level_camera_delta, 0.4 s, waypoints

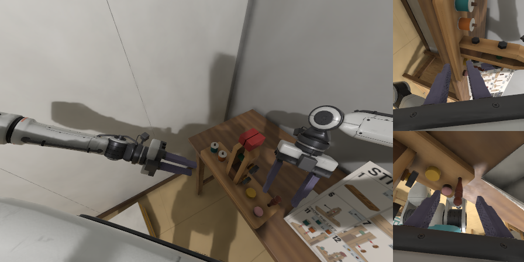R 266 451 143, -25 87 -43, 88 1 -48, 75. L -21 460 238, 90 44 -4, 44 -86 25, 33. Base. Head 15 47. Camera 562, 0 73 68, 100 0 0

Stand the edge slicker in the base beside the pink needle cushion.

R546446476514500492500 L500500500 B500500500 E500500
